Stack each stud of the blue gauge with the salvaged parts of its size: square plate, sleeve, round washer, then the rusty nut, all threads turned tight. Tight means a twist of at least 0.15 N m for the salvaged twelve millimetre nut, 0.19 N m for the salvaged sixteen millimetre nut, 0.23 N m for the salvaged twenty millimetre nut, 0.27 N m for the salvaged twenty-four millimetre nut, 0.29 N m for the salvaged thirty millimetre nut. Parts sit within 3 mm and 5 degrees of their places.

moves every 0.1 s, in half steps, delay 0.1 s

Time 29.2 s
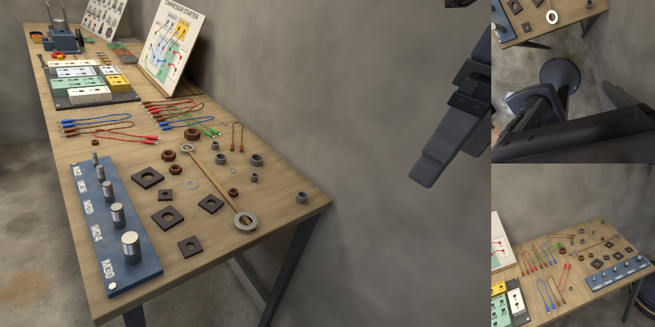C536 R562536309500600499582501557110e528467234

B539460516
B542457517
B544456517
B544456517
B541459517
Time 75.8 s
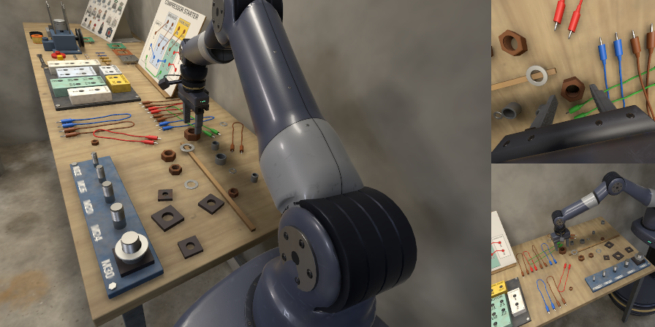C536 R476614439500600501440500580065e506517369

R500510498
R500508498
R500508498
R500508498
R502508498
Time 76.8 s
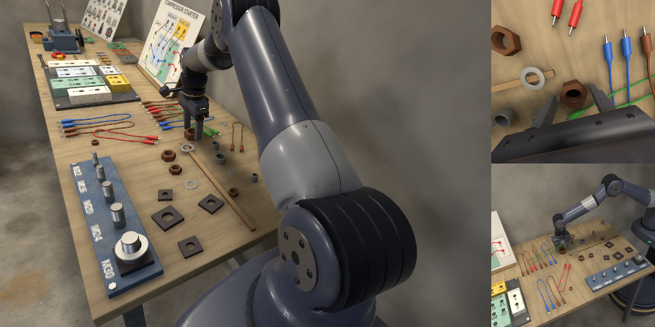C536 R476619439500600501440500580065e506519370

R502508500
R502508500
R500506498
R500502498
hold
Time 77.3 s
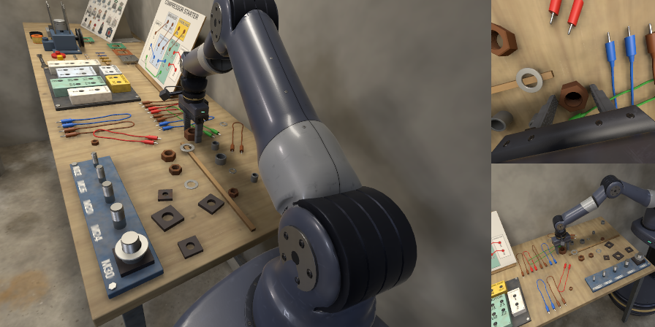C536 R476622439500600501440500580065e505521371

R502498498500500502460
R502498498500500502460
R500498498500500500460
R500498500500500500460
R500498498500500500460
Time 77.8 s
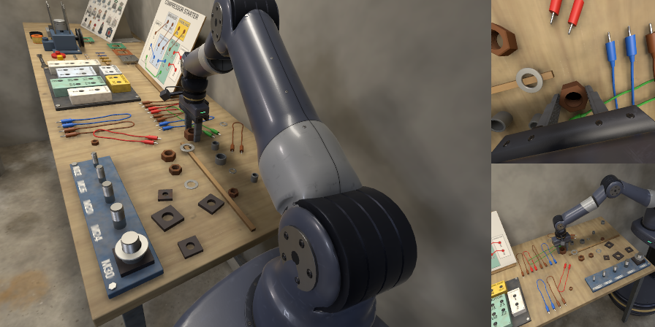C536 R476621439500600500440500580046e506521371

R500498498500500500490
R500498498500500500490
R500498500500500500490
hold
R502498498
hold
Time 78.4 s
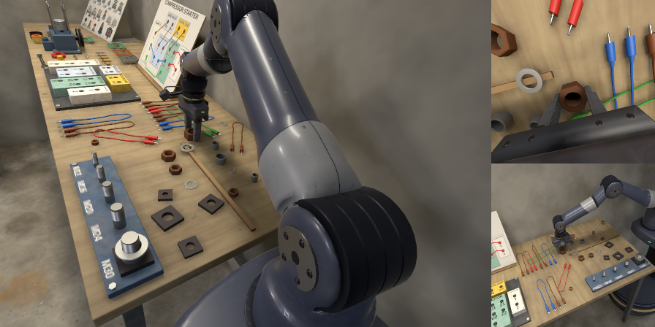C536 R476621439500600500440500580045e505521371

hold
hold
R500488498
R501478496500498500500
R499464482500490500500
R498456461500478500500
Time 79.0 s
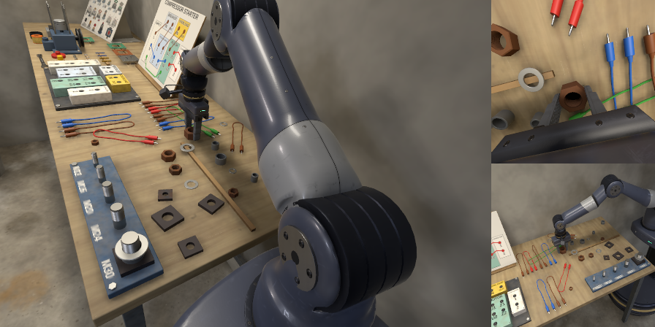C536 R476619438500600500438500579045e506517369

R497458439500470500500
R496468422500466500500
R493476412500464500500
R493480412500464500500
R495482414500464500500
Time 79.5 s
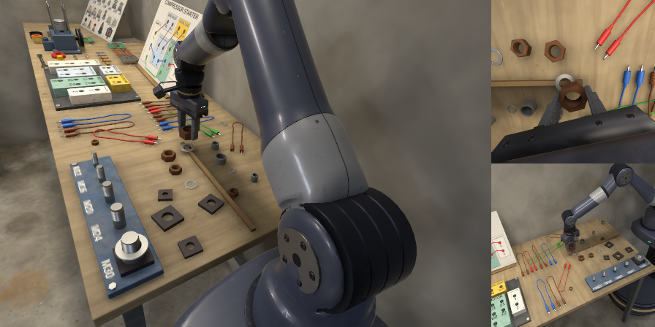C536 R475610419500600501418500557045e506500356

R495484414500464500500
R495484412498464500500
R495484412498464498500
R495484412500464500500
R495484412500464500500
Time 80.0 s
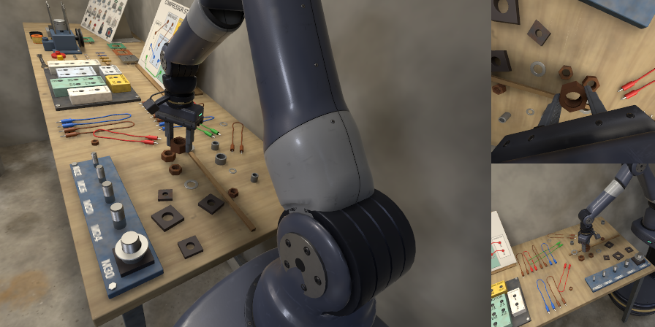C536 R473607395500600500403500525045e506488343

R495484412500464500500
R495484414500464500500
R495484414498464500500
R495484412498464500500
R495484412500464500500
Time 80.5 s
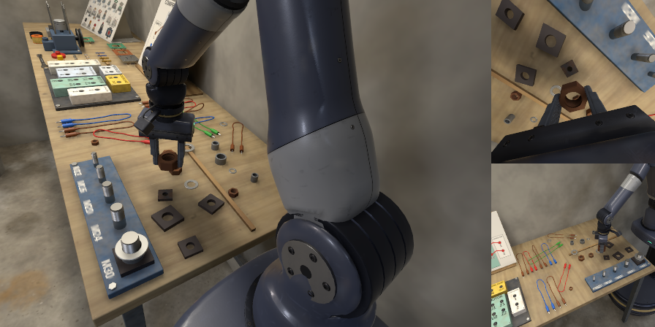C536 R471603372500600500400500491045e508479328

R495484412500464500500
R495484412498464500500
R495484414498464500500
R495484412500464500500
R495484412500464500500
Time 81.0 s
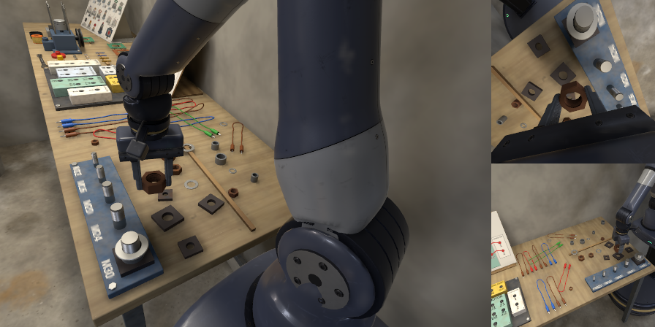C536 R470599348500600501409500458045e512473314

R495486412498464500500
R495490416498464500500
R495498424498464500500
R496506437498466502500
R496512459500470502500
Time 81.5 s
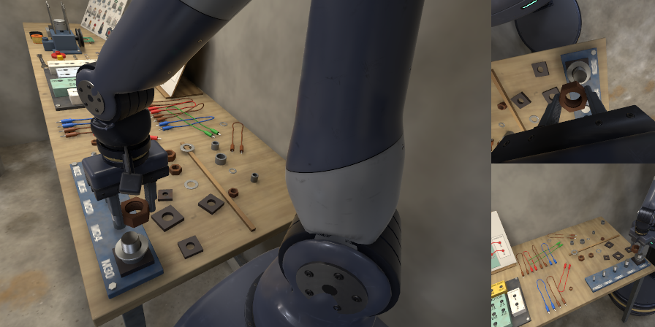C536 R468597326501600500429501429045e514470304

R499514482500478500500
R501512494498488500500
R502506500
R502502502
hold
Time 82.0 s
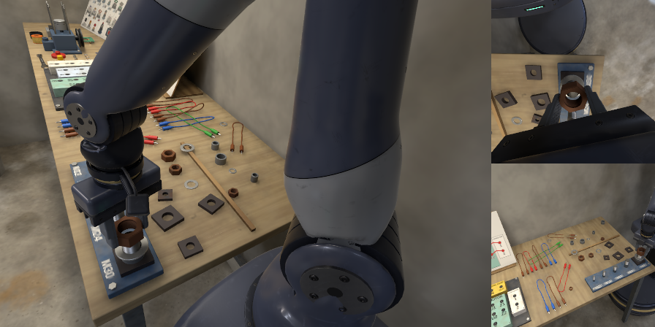C536 R468600322500600500440500420045e512471305

hold
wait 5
R502500502
R504504503
R504506501
R504506501
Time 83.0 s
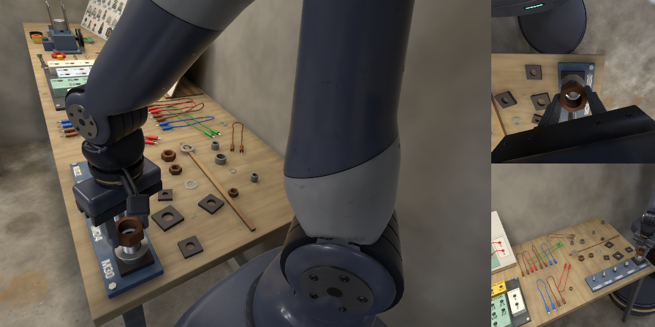C536 R468601322500600500440500420045e511472305

R502506500
R502508500
R502510500
R502508502
R502498500
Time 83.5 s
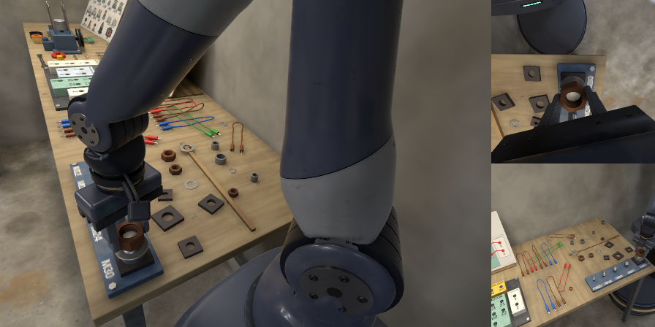C536 R468603322500600500440500420045e509472306

R502498502
hold
hold
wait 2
R504498503502538500500
R504498503500578500500
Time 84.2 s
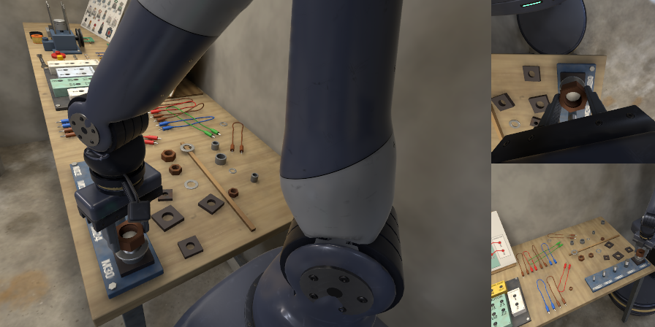C536 R468603322500600500437500422045e509472306

R504498503500598500500
R504498503500604500500
R504498503500604500500
R504498503500604500500
R504498503500606502500
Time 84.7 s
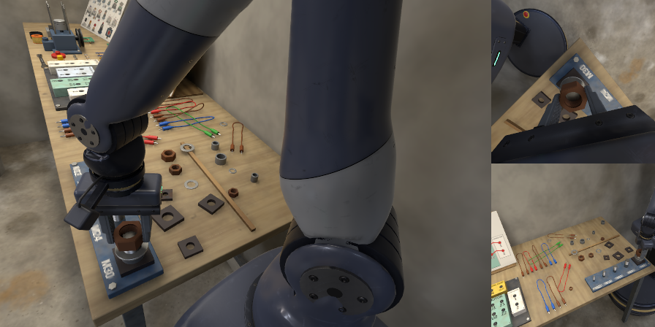C536 R468603322500600500400500503045e509472306

R504498503498606502500
R504498503498604502500
R504498503498604502500
R504498503500604502500
R504498503500606502500
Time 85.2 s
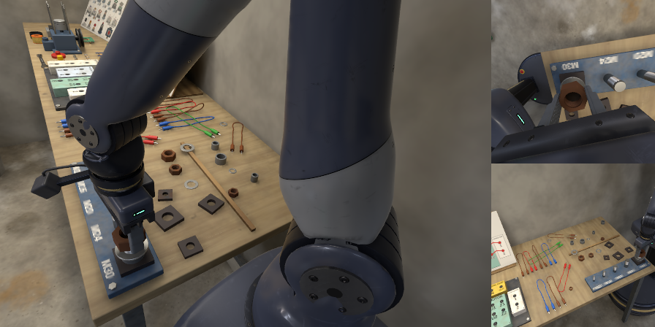C536 R468603322501600500446500584045e509472306

R504498503500606502500
R504498503499604504500
R504498503499604504500
R504498503500606502500
R504498503500604502500
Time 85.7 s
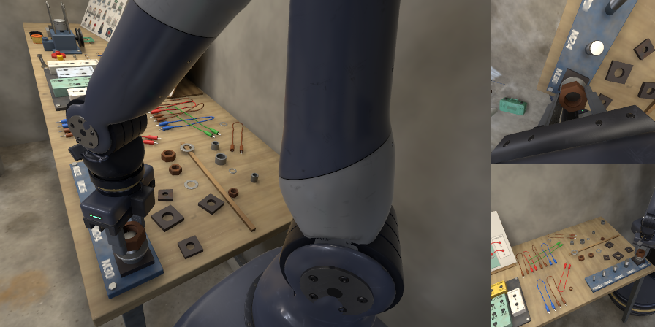C536 R468604322501600500540499592045e509472306

R504498503500606502500
R504498503500606502500
R504498503500606502500
R504498503499606504500
R504498503499606504500
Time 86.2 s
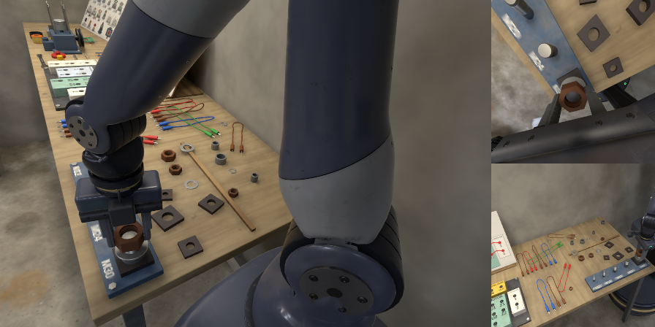C536 R468604322501600500598499518045e509472306

R504498503499604504500
R504498503499606504500
R504498503500604502500
R504498503500604502500
R504498503502604502500
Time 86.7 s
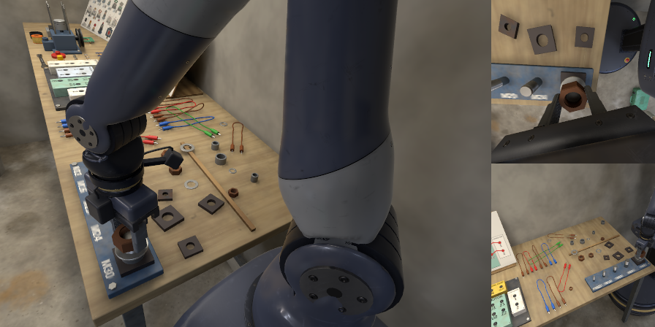C536 R468604322501600500570499429045e508473306

R504498503502604502500
R504498503502590502500
R504498503502570502500
R504498503502540502500
hold
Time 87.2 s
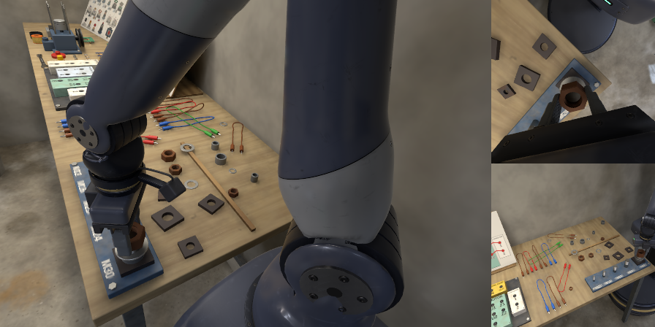C536 R468604322501600500499500400045e508473306

hold
hold
R502498500500500500500
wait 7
R502500500500500500513
hold
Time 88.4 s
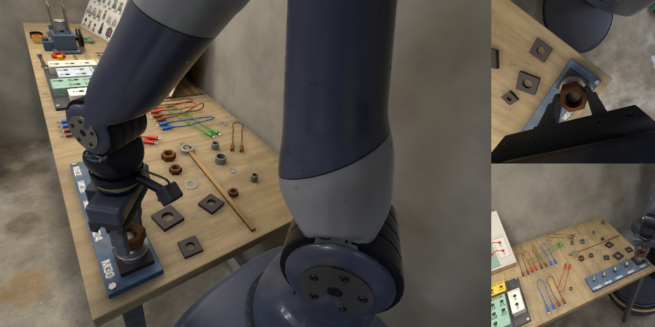C536 R468604322501600500496500400048e508473306

hold
hold
R502498500500490502500
R502498502502454502500
R502498502502418500500
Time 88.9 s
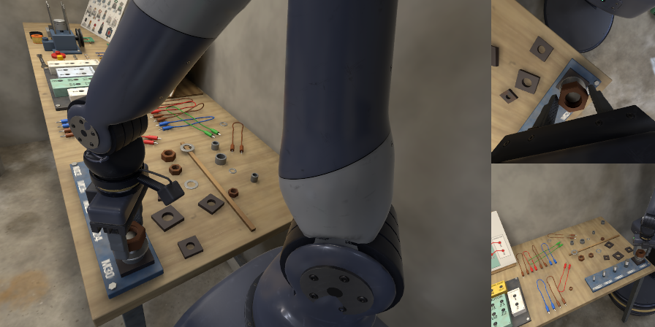C536 R468604322500600500511500401058e509472306

R502498500502400500500
R502498500500394500500
R502500500500390500500
R502500500500388500500
R502500500502390500500
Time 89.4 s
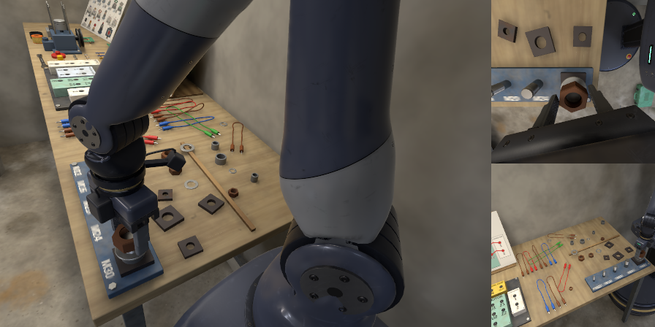C536 R468604322500600500590500456058e509472306

R502498500502392500500
R502498500500388498500
R502500500500388498500
R502500500500392500500
R502500500502390500500
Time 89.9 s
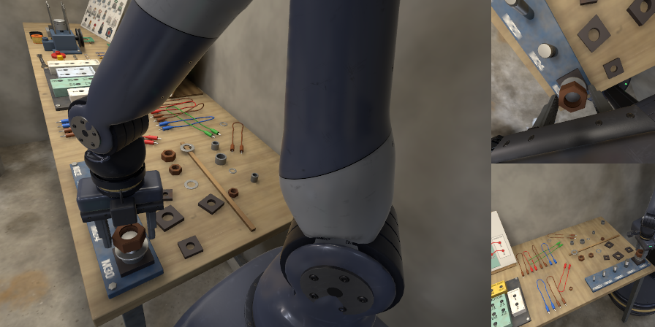C536 R468604322500600500584500555058e509472306

R502498500502388500500
R500498500500390498500
R502500500500390498500
R502500500500390500500
R502500500502390500500
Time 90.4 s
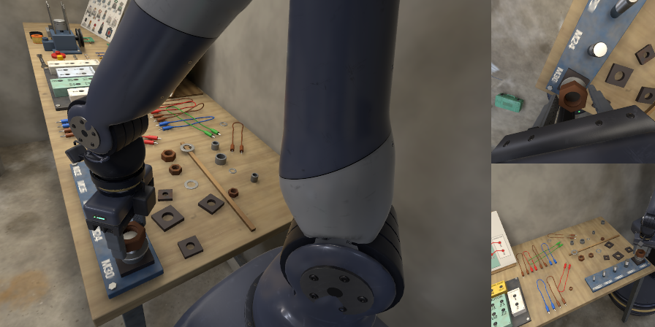C536 R468604322500600500494500600058e509472306

R502498502502390500500
R502498500500390500500
R500500500500388500500
R500500500502390500500
R502500500502390500500
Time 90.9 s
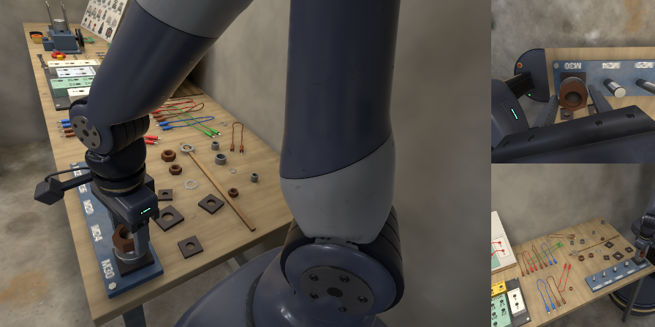C536 R468604322500600500411500546058e509472306

R502498500502388498500
R502498500500394498500
R502500500500408500500
R502500502500430500500
R502500500500462500500
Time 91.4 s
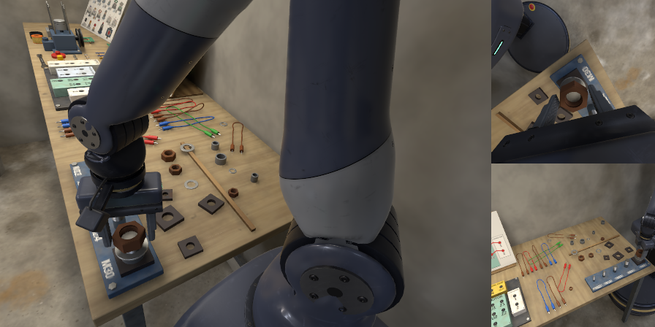C536 R468604322500600500409500459058e509472306

R500498500500488500500
hold
R502500500500500502460
R502500500500500502460
R502498500500500500460
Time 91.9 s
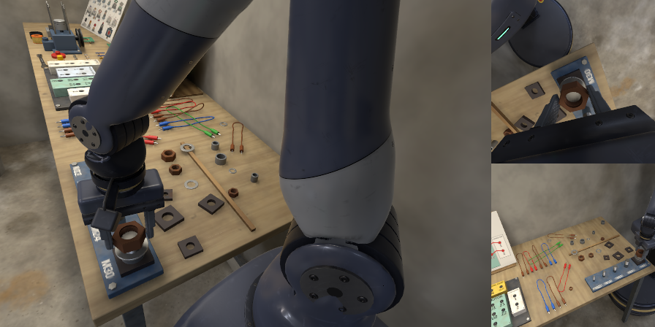C536 R468604322500600500411500454046e509472306

R504498503500500498460
R504498503500510500490
R502498502500546500490
R502500500500584500490
R502500500500602500500
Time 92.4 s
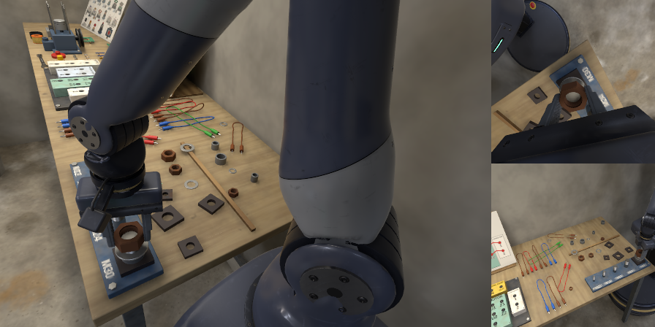C536 R468604322500600500401500485045e509472306

R504500503498608500500
R504500503498610502500
R504500503498610502500
R502500500498608502500
R502500500498612502500
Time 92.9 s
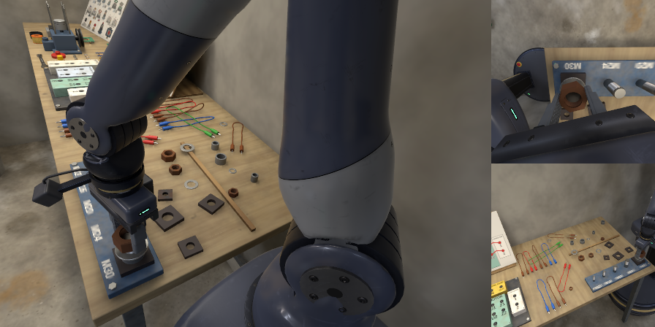C536 R468604322501600501436500577045e508473306

R502500500498612502500
R504500503499610504500
R504500503499612504500
R504500503500610502500
R502500500500610502500
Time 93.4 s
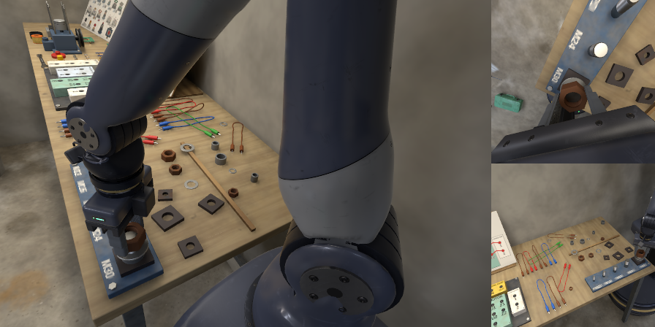C536 R468604322501600500535499594045e508473306

R502500500500610502500
R502500500499612504500
R502500502499610504500
R502500502499610504500
R502500502499612504500
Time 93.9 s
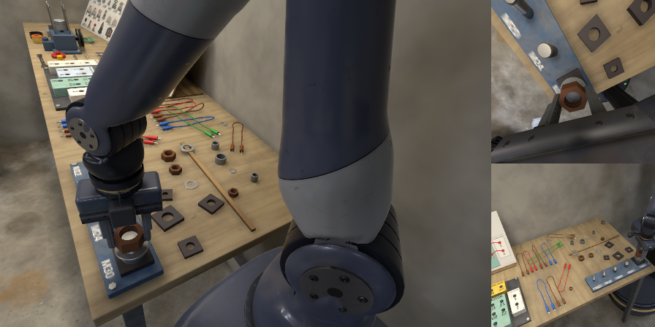C536 R468604322501600500599499517045e508473306

R502500500499612504500
R502500500499610504500
R502500500499610504500
R502500502499612504500
R502500502499610504500
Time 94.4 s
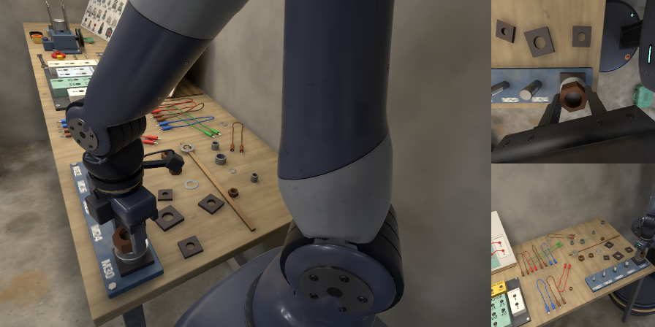C536 R468605322501600500564499423045e508473306

R502500502501608504500
R502500502502592502500
R502500502502570502500
R502500502502538502500
hold
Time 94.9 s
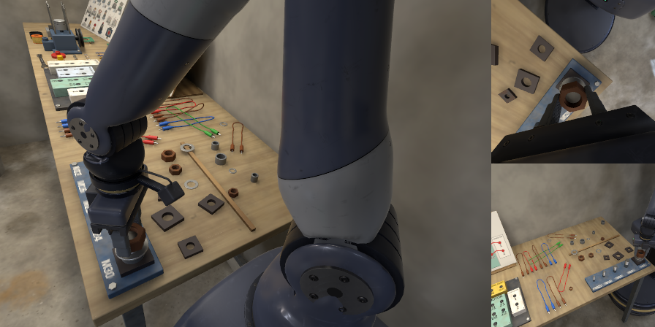C536 R468605322501600500496500400045e508473306

hold
R502500502502500502513
hold
hold
hold
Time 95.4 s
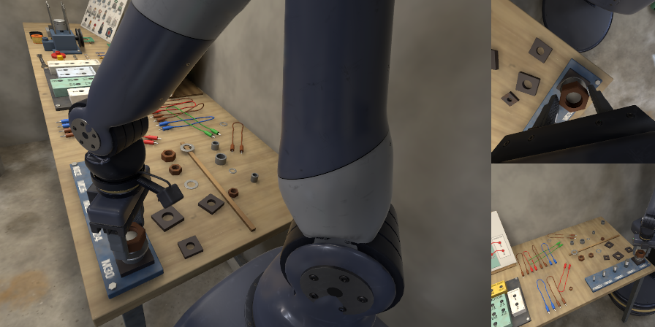C536 R468605322500600500495500400058e508473306

hold
R502500500500472500500
R502500500500432500500
R502500500500406500500
R502498500502396500500
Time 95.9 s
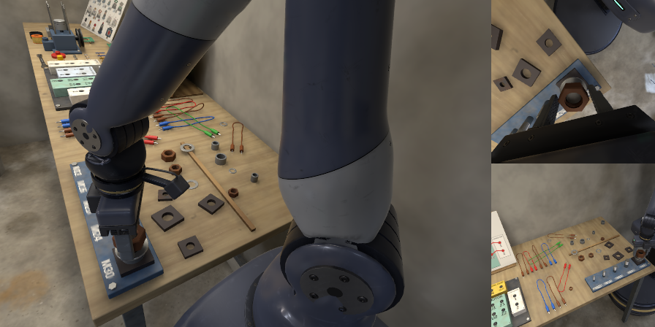C536 R468605322500600500537500407058e508473306

R502498500502390500500
R500500500500388500500
R500500500500388498500
R502500500500392498500
R502498500500390500500
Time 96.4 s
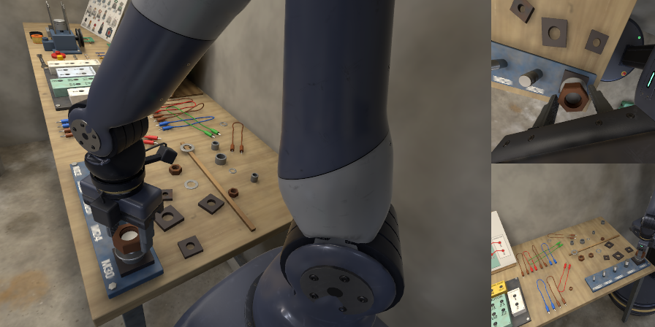C536 R468605322501600500599500485058e508473306

R502498500500390500500
R502500500502390500500
R502500500502388500500
R502500500500390500500
R502498500500390500500
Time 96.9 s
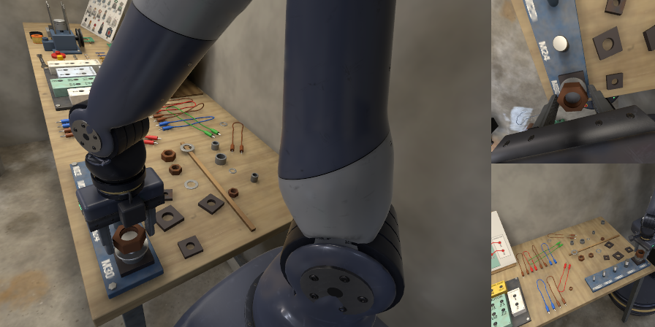C536 R468605322500600500563500578058e508473306

R500498500502390498500
R500500500502390498500
R502500500500388500500
R502500502500390500500
R502500500502390500500
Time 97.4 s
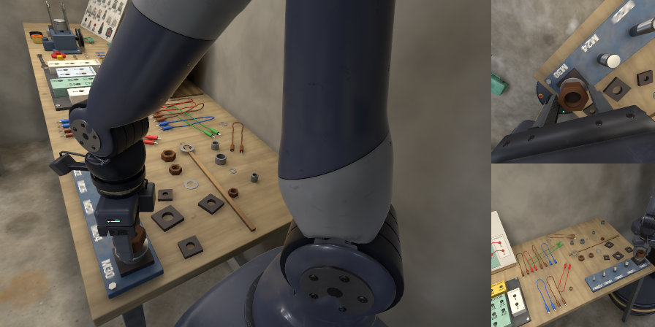C536 R468605322500600500464500593058e508473306

R502500500502390500500
R502498500500390498500
R502498500500390498500
R500500500502390500500
R502500500502388500500
